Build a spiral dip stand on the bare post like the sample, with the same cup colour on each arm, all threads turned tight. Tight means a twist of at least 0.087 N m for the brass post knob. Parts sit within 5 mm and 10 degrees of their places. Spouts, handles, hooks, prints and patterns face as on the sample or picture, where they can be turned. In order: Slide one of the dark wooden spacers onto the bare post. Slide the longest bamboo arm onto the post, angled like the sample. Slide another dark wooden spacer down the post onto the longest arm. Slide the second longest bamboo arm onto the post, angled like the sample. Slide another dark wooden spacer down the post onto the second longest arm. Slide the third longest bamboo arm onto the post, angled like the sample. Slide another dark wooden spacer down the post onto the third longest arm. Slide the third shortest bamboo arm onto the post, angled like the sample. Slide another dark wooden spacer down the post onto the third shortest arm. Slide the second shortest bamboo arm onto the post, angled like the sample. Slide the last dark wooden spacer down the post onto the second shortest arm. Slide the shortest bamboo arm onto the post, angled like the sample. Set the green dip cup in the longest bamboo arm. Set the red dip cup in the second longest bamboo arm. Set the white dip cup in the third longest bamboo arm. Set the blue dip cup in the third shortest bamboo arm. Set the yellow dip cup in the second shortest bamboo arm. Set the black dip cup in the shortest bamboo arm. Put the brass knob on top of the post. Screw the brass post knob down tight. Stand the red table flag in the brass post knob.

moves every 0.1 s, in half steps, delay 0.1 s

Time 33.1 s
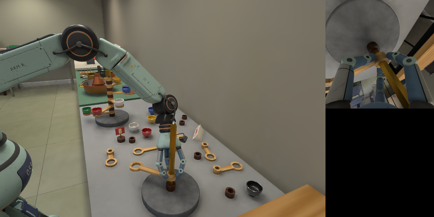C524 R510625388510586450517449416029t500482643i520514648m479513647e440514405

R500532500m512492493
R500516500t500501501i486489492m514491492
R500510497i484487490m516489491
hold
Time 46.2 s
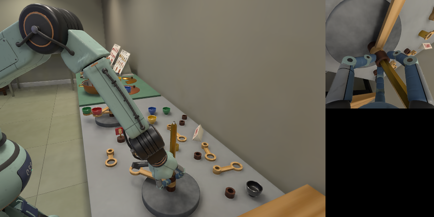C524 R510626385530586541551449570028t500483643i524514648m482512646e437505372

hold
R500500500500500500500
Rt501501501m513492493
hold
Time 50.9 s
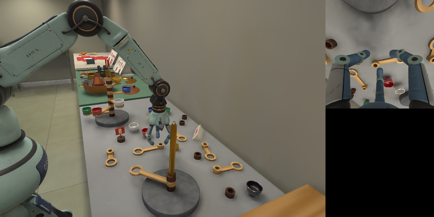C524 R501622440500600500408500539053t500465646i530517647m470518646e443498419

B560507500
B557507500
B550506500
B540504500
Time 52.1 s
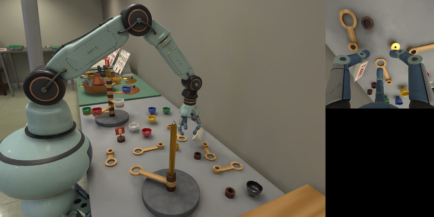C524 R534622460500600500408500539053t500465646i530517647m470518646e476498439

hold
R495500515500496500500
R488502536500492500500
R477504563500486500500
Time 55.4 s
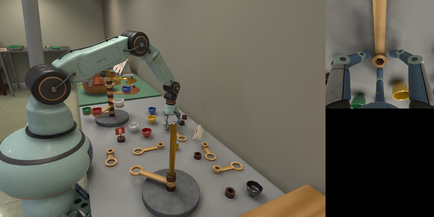C524 R515644512500600500400500504053t500465646i530517647m470518646e470520470

hold
Rt500511500i490494500m510494500
hold
Rt500512500i489494500m510494500
Rt500502500i497498499m503498499
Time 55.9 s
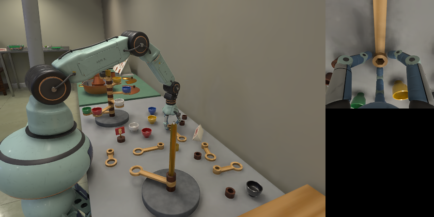C524 R515644512500600500400500504038t500473647i524513647m477514647e470520470

Rt500506498i492496497m507496497
R500498500t500509496i488493494m511493494
R500486500t500510496i487493494m512493495
R499468496500500497500i488493494m512493495
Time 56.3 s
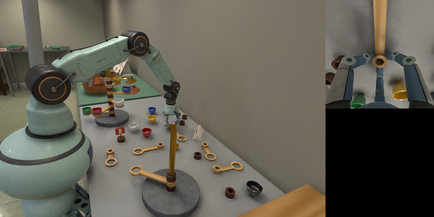C524 R515644512500600500400500504028t500478646i519511646m481511646e470520470

R499442479499504499500t500508497i490494496m509495497
R501422458500510500500t500507497i491495496
R503418439500518500500t500508497i490494496m509495496
R504422428499522501500
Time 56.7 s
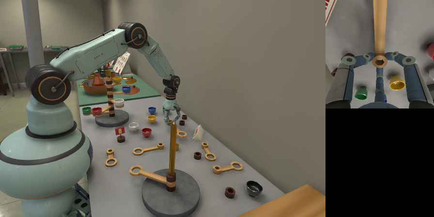C524 R515632507501600500400501507028t500478646i519511646m481511646e468509466

R503428421499524501500t500509497i489493495m511494495
R503430418499524501500t500510495i487492493m512493494
R503432415499526501500t500511495i486492493m513493494
R501434414499528501500
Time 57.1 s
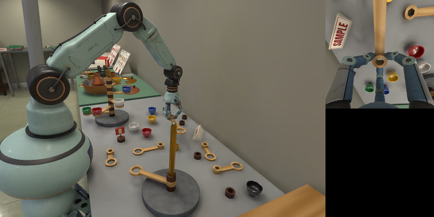C524 R515616491501600500403501524028t500478646i519511646m481511646e465493454

R501434414499530501500
R501436414499530501500
R503438412500530500500
R503438412500532500500
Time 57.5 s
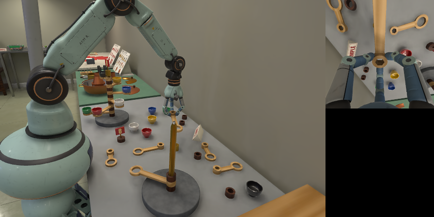C524 R516602472500600500411500545027t500478646i519511646m481511646e460481441

R501438411499532501500
R501438411499532501500
R501438411499534501500
R501438411499534501500
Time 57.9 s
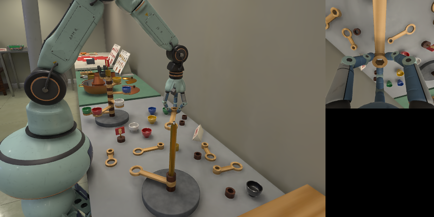C524 R516589453501600501424500565027t500478646i519511646m482511646e452471430

R501440411499534501500
R501440411499534501500
R501442411499534501500
R502442408497534503500
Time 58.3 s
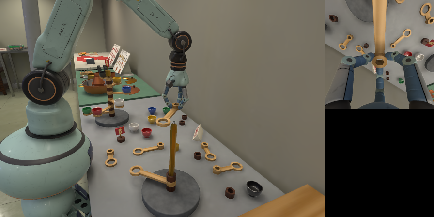C524 R516575433500600501443500582027t500478646i519511646m482511646e444465421

R500444407497534503500
R503446407497532500500
R504452405497530500500
R505458403497530503500
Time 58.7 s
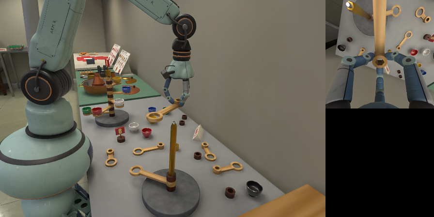C524 R516563413499600500466500594027t500478646i519511646m482511646e439462415

R506470398499528501500
R509484401499526499500
R508498413499522499500
R508508430500518497500
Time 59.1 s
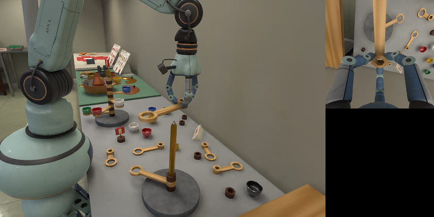C524 R517556392499600500487500599027t500478646i519511646m482511646e439463410

R506510451500514497500t500509497i489493495m510493496
R501508472499508499500t500507498i491494496m508495497
R500506489
Rt500507497
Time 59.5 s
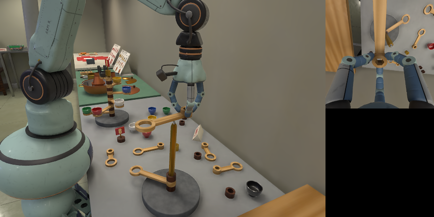C524 R518558381501600500497500600028t500478646i519511646m481511646e442464406

R501500501500500500500
hold
hold
R490504507
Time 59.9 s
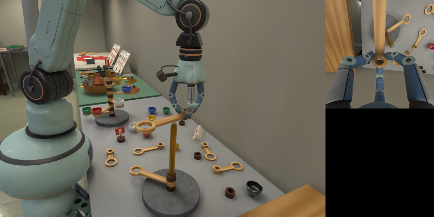C524 R519558380501600500497500600028t500478646i519511646m481511646e442464406

R478510515499500501500
R468518522
R465524524497500503500
R472530520
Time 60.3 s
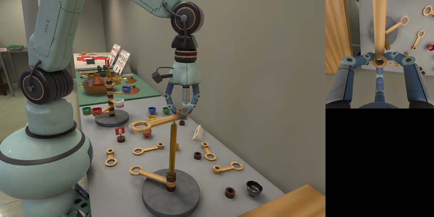C524 R515561383500600500497500600028t500478646i519511646m481511646e439463407

R481534515
R490532507
R496526501
R500526500
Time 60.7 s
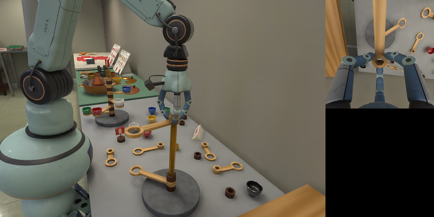C524 R510567386499600498497502600028t500478646i519511646m481511646e438462408

R500530500503502500500
R500540497514500500500
R500548494525500501500
R500548492531500501500t500508497i491493496m509495496
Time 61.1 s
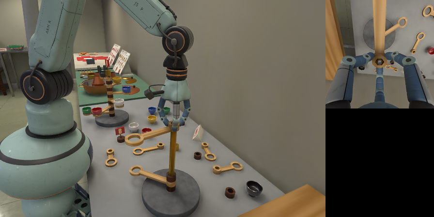C524 R510574386499600503497497600028t500478646i519511646m481511646e442464407

R500544492535500500500t500509496i489492495m510493495
R500540492538500500500t500509496i487491493m512491494
R500542492538500500500i486490492m512490493
R500544492537500501500i485489492m513489493
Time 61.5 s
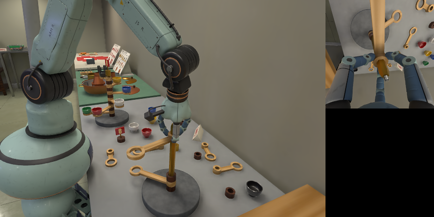C524 R510584386499596528498472596028t500480644i520512647m481513646e451469398

R500550492535500500500t500506498m513488492
R502568493527500499500
R500586494516502499500
R500592497t500503501i484487490m514486491
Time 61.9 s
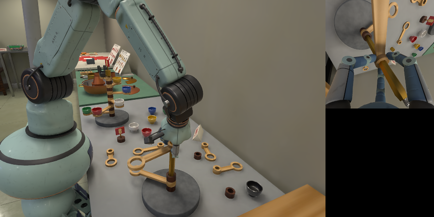C524 R510594385498587549498451587028t500483642i520514648m481515647e460479388

R499592499
R500584500
R500572500
R500550500
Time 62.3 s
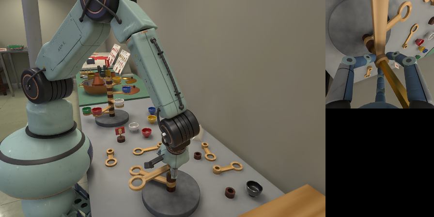C524 R510613385499586551498449586028t500482643i521513648m481515647e469489382

R500530500t500502501i483489490
R500514500
hold
hold
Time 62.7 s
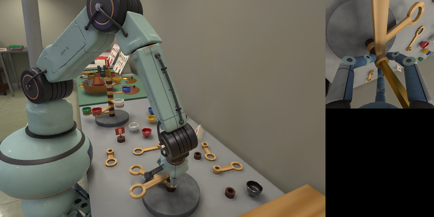C524 R510620385499586550498450586028t500483643i520514648m481515647e472494380

R500500500500500500500
hold
Rt500500502i483489490
hold
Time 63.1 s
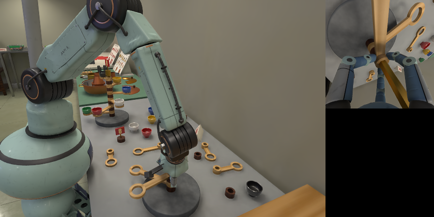C524 R510620385499587549498451587028t500483643i520514648m481515647e472493381

R500500500500500500500
hold
Ri482489489m515486490
hold
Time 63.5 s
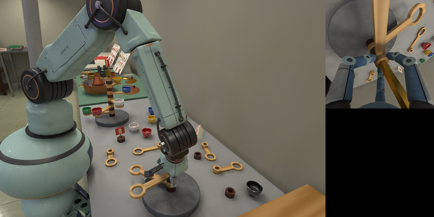C524 R510620384499588548498452588028t500482643i520514647m481515647e472493381

Rt500501501i483490490m515487490
R500502500506500500500i491495496m507493496
R500504500510500502500t500499500i501500500m499500500
Rt500497500i502501500m498501500
R500504503t500494501i504501500m497501500
R500496497t500485503i509504499m490504499
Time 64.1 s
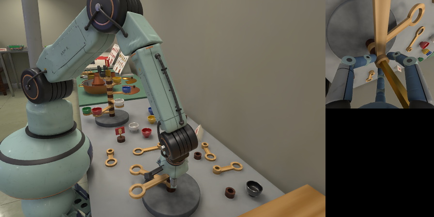C524 R510621384499586550498450586030t500483642i521515648m479516648e472494380

R499486484t500480505i509503499m491502499
R501472469t500487503i506502499
R501462455t500496502m498499500
R511466457494492497500i500499500
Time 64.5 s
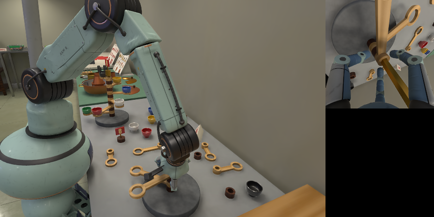C524 R510618381499586551498449586054t500465646i530518647m471518647e471493378

R525476463488482493500m500499500
R543488476482476490500
R558498489479474489500
R575506501475476491500
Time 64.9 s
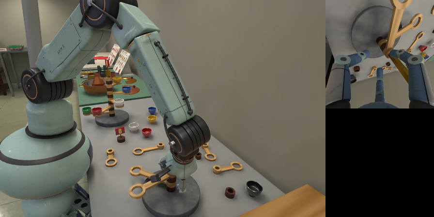C524 R515612373498590544486456589053t500466647i530517647m470517647e470492378

R590512514472480491500
R598518526472482491500
R601520532473484492500
R599522533476486495500
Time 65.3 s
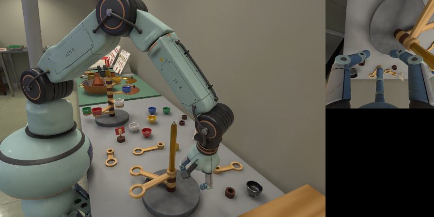C524 R534615374498597526469475592053t500466647i530517647m470517647e477497386

R601524534476488495500
R595528534479492495500
R594534536482496495500
R577540529486498497500
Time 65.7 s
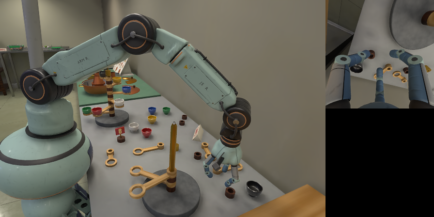C524 R555620381499600509460491591053t500466647i530517647m470517647e487509395

R556548522490500498500
R532544511493502498500
R513534505
R503518500
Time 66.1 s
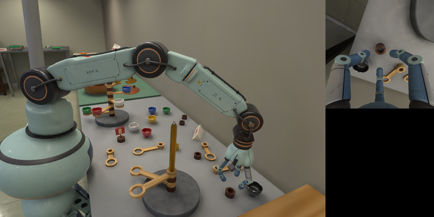C524 R568629386500600501459499591053t500466647i530517647m470517647e493526399

hold
hold
hold
hold
R496512501
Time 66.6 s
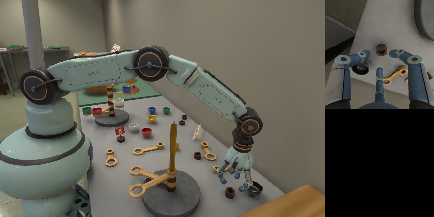C524 R569631386500600500459500591053t500466647i530517647m470517647e494527399

R494524503
R494536503
R496542501
R499538501
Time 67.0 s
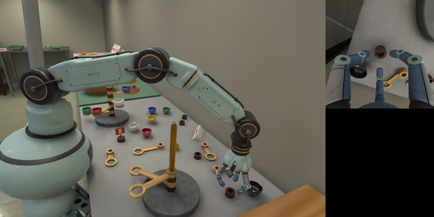C524 R568636386500600500460500591053t500466647i530517647m470517647e494529399

R499530501
R499520501
R500516500
hold
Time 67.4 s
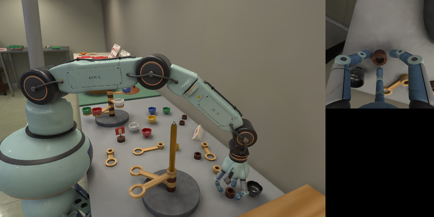C524 R567643386500600500459500591053t500466647i530517647m470517647e495534399

R500502500
hold
hold
Rt500506500i494497500m505497500
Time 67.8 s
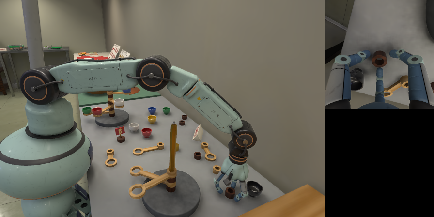C524 R567644386500600500459500591053t500466647i530517647m470517647e495535399

R500500500499502501500t500512500i489494500m511494500
Rt500513500i489494500m511494500
R500498500500498500500t500503499i498498499m503498499
R500484500t500505498i493496497m507496497
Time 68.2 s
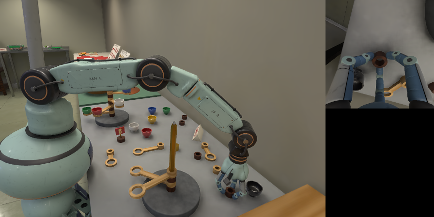C524 R567644386500600500460500592034t500476647i522513647m478513647e495535399

R499466499500500500500t500509496i487492494m511493495
R492438500500508500500t500513495i484491493m515491493
R482414501501514501500t500510497i488493495m512493495
R469400499501520501500t500508497i490494496m511495496
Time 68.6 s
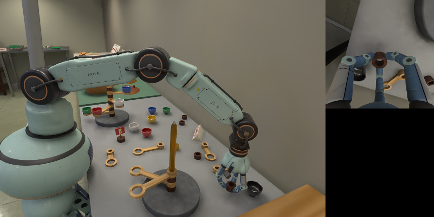C524 R566634386500600500463500593029t500478646i520511646m480511646e494528399

R460398499500524503500t500509496i489493495m512494495
R455400499499528501500t500511496i487492494m514492494
R452404501499530501500t500511495i486492493m514492493
R449404501501532501500
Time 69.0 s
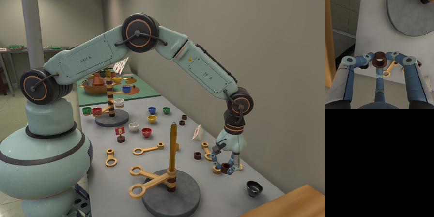C524 R557612386500600500481500598029t500478646i520511646m480511646e486507401

R448402500501532501500
R446404498500532503500
R448406500500532503500
R446406501500532503500
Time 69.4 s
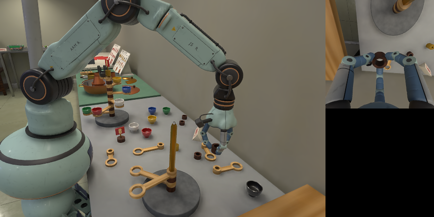C524 R547594386500600500501500600029t500478646i520511646m480511646e474488402

R445408500501532501500
R442408500500534500500
R439410499500536500500
R432416501500536503500
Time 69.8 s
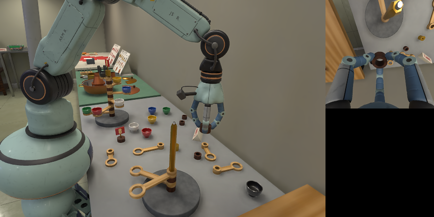C524 R534572386501600500529500596029t500478646i520511646m480511646e459474404

R431428499500536503500
R432450501501534501500
R438474501501528501500
R453492500500520503500
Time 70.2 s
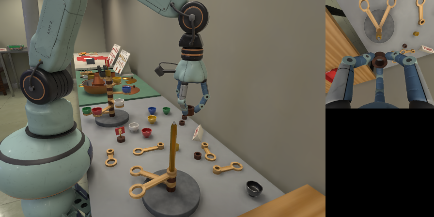C524 R519559387501600500552499585029t500478646i520511646m480511646e443464407

R472500499500512503500t500509497i488493495m512493495
R486502500t500507497i490495496m510494496
R497500500
hold
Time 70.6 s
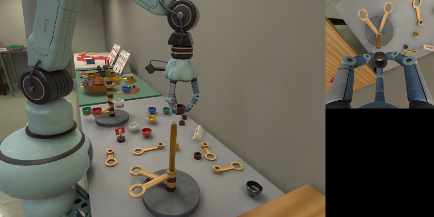C524 R513558386500600500559500581029t500478646i520512646m480511646e437462409

hold
hold
R490510498
R480524497
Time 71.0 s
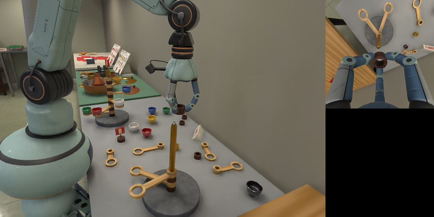C524 R513559386500600500559500581029t500478646i520512646m480511646e437462409

R480536497
R487542498
R494538500
R497530500
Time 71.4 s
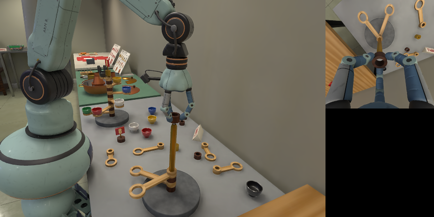C524 R510566386500600500559500581029t500478646i520512646m480511646e437462408

R499528501497500500500
R499532501496502498500
R499542501486502494500
R497550503475500491500t500509496i490493495m512494494
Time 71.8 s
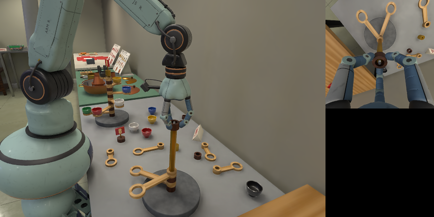C524 R510573386501600497559502580029t500478646i519512646m480511646e440463408

R496548507468500486500t500510496i488491494m514493493
R496546507464500485500t500511496i487490494m516492493
R494546505464500485500i488491494m516491492
R494548505465500483500i488492495
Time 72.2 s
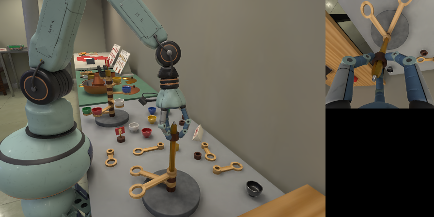C524 R509583386510596474560515579029t500479646i519511645m479512647e441463412

R496554507467500485500i489493496
R496564507471500486500
R498580504482500490500i491495498m518491491
R499592501492500494500
